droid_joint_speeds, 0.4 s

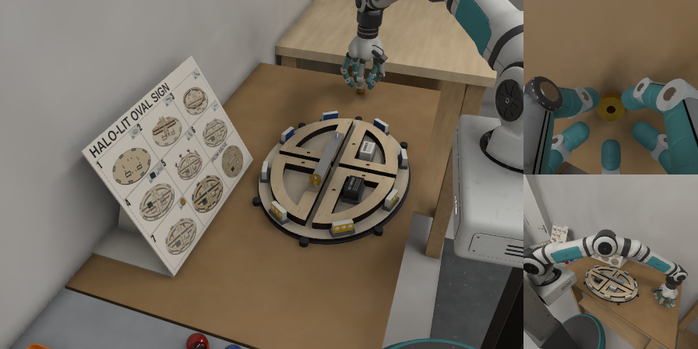R joints 62 68 52 0 59 -42, 393 -630 40, 0 0 -100, 94 -34 0, 40, tips 0 -28 146, 27 -9 146, 16 22 146, -16 23 146, -27 -8 146. Torso joints 763. Base. Camera 292 849 786, 22 -77 -60, -96 -27 -1

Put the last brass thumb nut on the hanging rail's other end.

[0.00, 0.07, -0.03, 0.00, -0.04, -0.04, 0.74, 0.000, 0.000, 0.000, 0.000, 0.000, 0.000, 0.000, 0.000, 0.000, 0.000, 0.000, 0.000, 0.000, 0.000, 0.000, 0.000, 0.000, 0.000, 0.000]
